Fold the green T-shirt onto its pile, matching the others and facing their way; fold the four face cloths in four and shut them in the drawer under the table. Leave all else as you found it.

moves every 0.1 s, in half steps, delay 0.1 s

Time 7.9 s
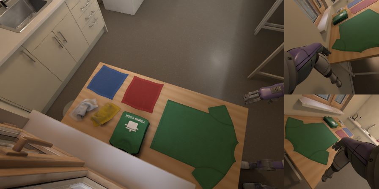C564 R641694327500600500400500503096t515488623i521606624m504606625r487607622e734664349 L633709219500600500600500497096t515512623i521394624m504394625r487393622e704715200

hold
B500499500
B499498502
B497495503
B496492505
B495490506
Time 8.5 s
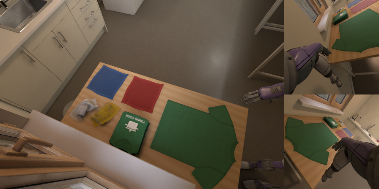C564 R641694327500600500400500502096t515488623i521606624m504606625r487607622e734664351 L634709219500600500600500498096t515512623i521394624m504394625r487393622e705715202

B494487508
B493485510
B492482511
B491480512
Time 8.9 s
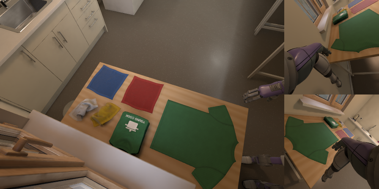C564 R641694331500600500400500500096t515488623i521606624m504606625r487607622e734664357 L637709222500600500600500500096t515512623i521394624m504394625r487393622e709715207

B490478513
B489476515
B488474517
B487472518
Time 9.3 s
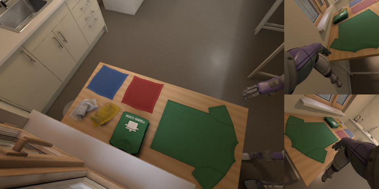C564 R642694336500600500400500496096t515488623i521606624m504606625r487607622e733664367 L642709228500600500600500504096t515512623i521394624m504394625r487393622e715715216

B486470519
B486468520
B485467520
B485466521
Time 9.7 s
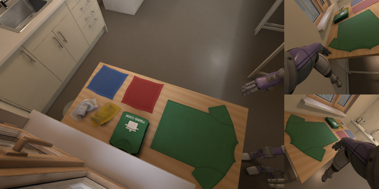C564 R642694344500600500401500490096t515488623i521606624m504606625r487607622e731664380 L648709236500600500599500510096t515512623i521394624m504394625r487393622e722715228

B484464523
B483463523
B483462523
B483461524
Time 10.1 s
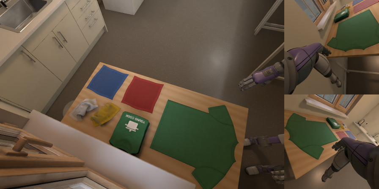C564 R641694353500600500401500483096t515488623i521606624m504606625r487607622e728664395 L655709245500600500599500517096t515512623i521394624m504394625r487393622e729715243

B482461525
B482460525
B482460525
B482460525
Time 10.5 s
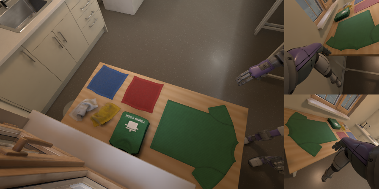C564 R640694362500600500403500476096t515488623i521606624m504606625r487607622e723664411 L662709256500600500597500524096t515512623i521394624m504394625r487393622e736715260

B482459526
B482460525
B482460525
B482460525
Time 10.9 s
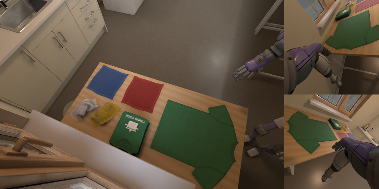C564 R638694372500600500405500468096t515488623i521606624m504606625r487607622e717664427 L668709268500600500595500532096t515512623i521394624m504394625r487393622e742715277

B483461524
B483462523
B483463523
B484465522
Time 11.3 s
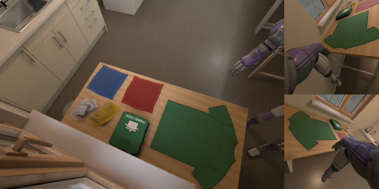C564 R635694381500600500408500461096t515488623i521606624m504606625r487607622e710664442 L673709279500600500592500539096t515512623i521394624m504394625r487393622e746715294

B484466522
B485467521
B486468520
B486469519
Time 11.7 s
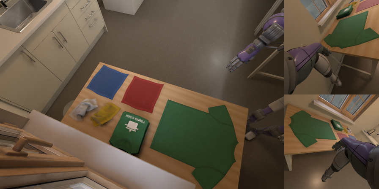C564 R633694388500600500411500455096t515488623i521606624m504606625r487607622e703664454 L677709290500600500589500545096t515512623i521394624m504394625r487393622e748715309

B487472517
B488474516
B489476515
B490478514
